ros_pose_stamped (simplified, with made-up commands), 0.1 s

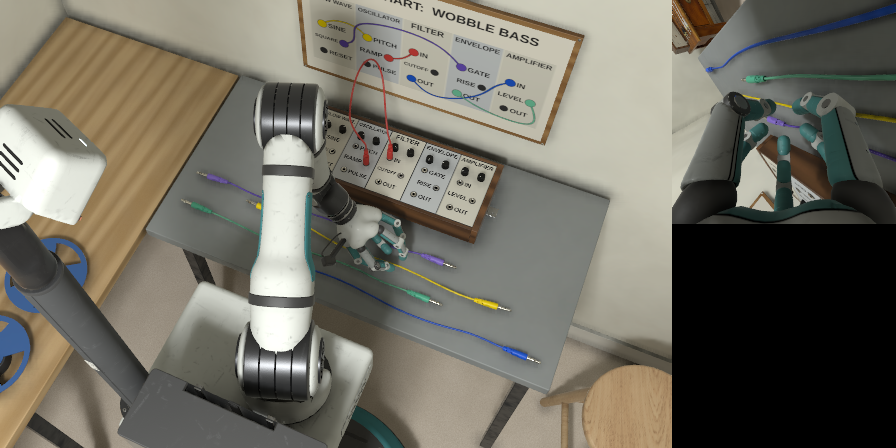R 465 -25 846, 0 -68 -73, 95 22 -21, 42, tips 0 -29 147, 28 -9 146, 17 24 147, -17 23 147, -28 -9 147. Base. Camera -238 -257 2347, 43 22 -88, 41 -91 -3
pose: {position: {x: 0.4655, y: -0.0249, z: 0.8461}, orientation: {x: 0.548, y: 0.751, z: -0.296, w: 0.217}}
gripper: {position: 0.0421}
thumb: {thumb_x: 0.0000, thumb_y: -0.0289, thumb_z: 0.1467}
index: {index_x: 0.0279, index_y: -0.0090, index_z: 0.1465}
middle: {middle_x: 0.0173, middle_y: 0.0235, middle_z: 0.1467}
ring: {ring_x: -0.0172, ring_y: 0.0235, ring_z: 0.1468}
little: {little_x: -0.0275, little_y: -0.0093, little_z: 0.1467}
base: {forward: 0.0000, left: 0.0000, turn_left: 0.000}

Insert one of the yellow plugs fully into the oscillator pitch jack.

pose: {position: {x: 0.4657, y: -0.0246, z: 0.8718}, orientation: {x: 0.549, y: 0.751, z: -0.296, w: 0.217}}
gripper: {position: 0.0422}
thumb: {thumb_x: 0.0000, thumb_y: -0.0287, thumb_z: 0.1468}
index: {index_x: 0.0282, index_y: -0.0091, index_z: 0.1463}
middle: {middle_x: 0.0173, middle_y: 0.0235, middle_z: 0.1465}
ring: {ring_x: -0.0166, ring_y: 0.0236, ring_z: 0.1468}
little: {little_x: -0.0279, little_y: -0.0095, little_z: 0.1466}
base: {forward: -0.0001, left: 0.0001, turn_left: 0.000}
